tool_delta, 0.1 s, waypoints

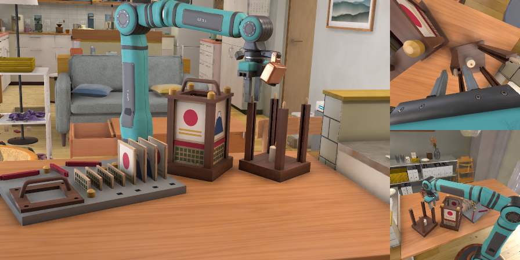R 198 271 1591, 0 100 0, 71 0 70, 36. Camera 519, 1 24 97, 100 -3 0

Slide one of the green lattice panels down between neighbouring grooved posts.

R505375433500500501500
